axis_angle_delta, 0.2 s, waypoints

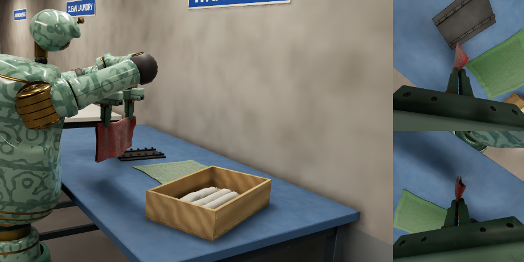R 321 116 202, -1 0 -100, -81 59 1, 4. L 445 289 197, 1 0 -100, 81 -59 1, 4. Base. Camera 64 -1398 496, 37 91 -20, 93 -36 6

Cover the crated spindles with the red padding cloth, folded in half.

right position: -0.1 0.0 0.1; rotation: 0.50 -0.36 -0.79 0.1; gripper: 0.0
left position: -0.1 0.0 0.1; rotation: 0.46 -0.50 -0.74 0.2; gripper: 0.0
base: 1.9 -4.3 -3.9
